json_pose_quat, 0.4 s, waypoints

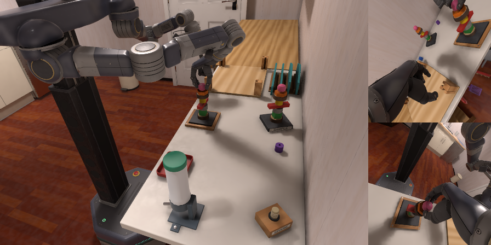R 450 105 172, 0 0 -100, -96 26 0, 25, tips 14 27 125, 24 66 125, 6 67 126, -10 40 66, -21 39 60. L 402 361 153, 9 19 -98, -90 43 0, 30, tips 15 -16 125, 15 -78 126, 6 -43 74, -10 -40 66, -22 -39 59. Base. Camera 719 -700 609, -33 74 -59, 93 36 -8
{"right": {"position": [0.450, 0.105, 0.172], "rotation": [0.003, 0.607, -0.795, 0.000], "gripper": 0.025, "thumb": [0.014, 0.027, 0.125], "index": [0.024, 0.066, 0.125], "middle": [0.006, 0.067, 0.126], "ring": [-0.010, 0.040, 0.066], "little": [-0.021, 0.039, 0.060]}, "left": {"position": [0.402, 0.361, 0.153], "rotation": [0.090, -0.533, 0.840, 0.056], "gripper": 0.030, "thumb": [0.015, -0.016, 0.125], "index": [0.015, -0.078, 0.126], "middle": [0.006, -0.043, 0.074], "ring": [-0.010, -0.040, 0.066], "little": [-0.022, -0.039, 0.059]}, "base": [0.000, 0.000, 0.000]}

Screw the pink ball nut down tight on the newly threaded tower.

{"right": {"position": [0.451, 0.104, 0.171], "rotation": [0.000, 0.301, -0.954, 0.001], "gripper": 0.007, "thumb": [0.016, 0.044, 0.119], "index": [0.023, 0.058, 0.123], "middle": [0.006, 0.057, 0.122], "ring": [-0.010, 0.040, 0.062], "little": [-0.020, 0.039, 0.056]}, "left": {"position": [0.403, 0.360, 0.153], "rotation": [0.090, -0.533, 0.840, 0.057], "thumb": [0.015, -0.015, 0.124], "little": [-0.021, -0.039, 0.059]}}
